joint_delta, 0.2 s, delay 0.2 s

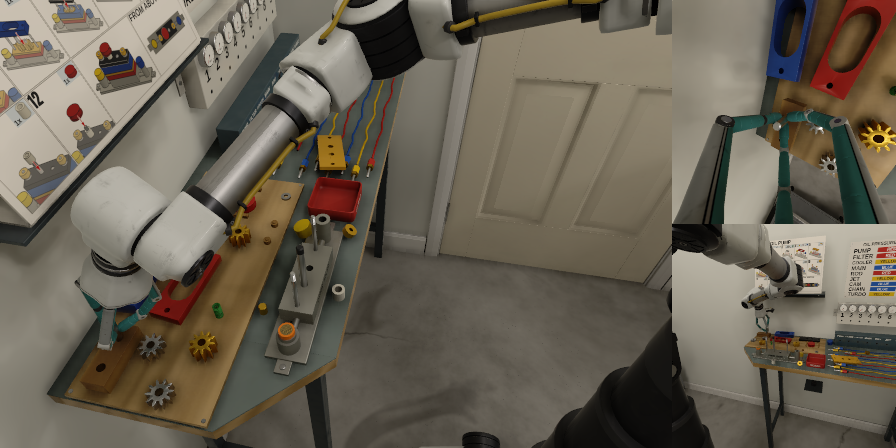R joints 73 14 -101 74 53 -62 -90, 736 6 54, 41 0 -91, -88 27 -39, 7, tips 0 -10 198, 10 6 199, -7 4 199. Torso joints 504. Base. Camera 314 303 663, 17 -67 -72, -98 -21 -3

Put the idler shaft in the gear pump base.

R515508508521508482500493t500510497i485492494m515491494 B500500500
